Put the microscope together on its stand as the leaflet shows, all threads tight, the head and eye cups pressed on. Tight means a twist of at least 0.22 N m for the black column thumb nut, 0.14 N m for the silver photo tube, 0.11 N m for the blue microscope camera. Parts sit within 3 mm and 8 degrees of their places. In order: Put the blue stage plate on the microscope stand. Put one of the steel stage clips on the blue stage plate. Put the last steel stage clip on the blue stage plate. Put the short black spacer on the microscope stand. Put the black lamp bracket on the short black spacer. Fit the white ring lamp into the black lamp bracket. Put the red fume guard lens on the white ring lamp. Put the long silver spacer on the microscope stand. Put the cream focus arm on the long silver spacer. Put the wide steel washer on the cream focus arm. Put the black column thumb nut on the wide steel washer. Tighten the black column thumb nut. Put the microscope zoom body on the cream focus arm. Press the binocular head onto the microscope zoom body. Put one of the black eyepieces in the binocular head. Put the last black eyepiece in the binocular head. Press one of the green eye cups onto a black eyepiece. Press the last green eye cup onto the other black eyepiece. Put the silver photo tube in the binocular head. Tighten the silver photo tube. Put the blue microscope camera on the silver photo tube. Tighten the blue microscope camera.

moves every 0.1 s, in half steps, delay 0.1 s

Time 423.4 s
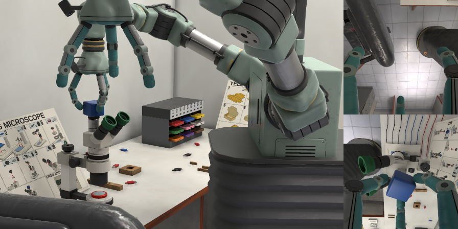C512 R448572617499600500444499583053t500466646i531518646m471517646e494517671 L476533482501600500499500600142t500582647i571459647m429459647e538504468

Rt500504500
R503498503t500505500m504498500
Rt500505500m505497500
Rt500502500m501500500
Rt500503499i495497499m504498499
Rt500505498i491495498m508496497
Ri492496498
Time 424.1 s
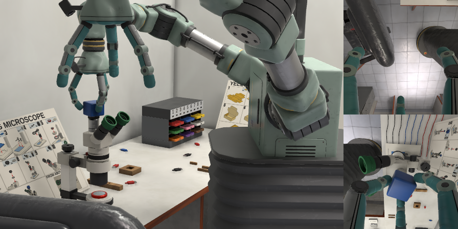C512 R448572617499600500444499583047t500472647i531518646m474515647e494517671 L476533482501600500499500600142t500582647i571459647m429459647e538504468

R501498503500522500500t500506498i492496498m508495497
R501498503500564500500
R501498503499602502500
R501496503499622502500
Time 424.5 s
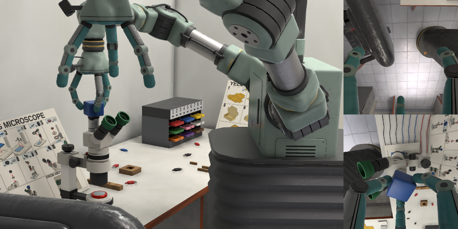C512 R448573617499600501464499593046t500472647i530517646m474514647e494517671 L476533482501600500499500600142t500582647i571459647m429459647e538504468

R503496503499626502500
R503498503497628501500
R503498503497628501500
R503498503497626501500e488518497
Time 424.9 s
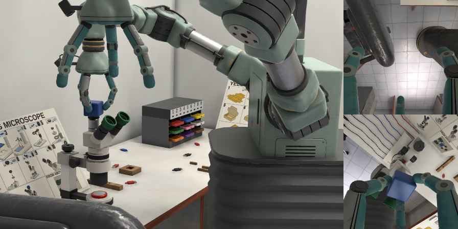C512 R448573617499600500540500592045t500472647i530517646m474514647e493519672 L476533482501600500499500600142t500582647i571459647m429459647e538504468

R503498503500626500500
R501498503500626500500
R501498503500628500500
R503498503497628501500
